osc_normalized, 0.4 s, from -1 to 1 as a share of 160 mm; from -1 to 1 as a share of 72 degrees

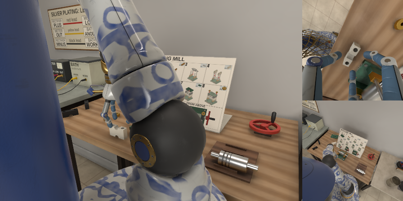R 316 364 68, 0 0 -100, 100 0 0, 62, tips 0 -39 146, 34 20 147, -34 19 147. Base. Camera -167 -131 383, 77 54 -33, 56 -83 -4

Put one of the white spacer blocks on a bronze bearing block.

[0.005, 0.005, -0.160, 0.000, 0.000, 0.000, 0.62, 0.000, 0.105, 0.000, -0.087, -0.050, 0.001, 0.087, -0.050, 0.001, 0.000, 0.000, 0.000]
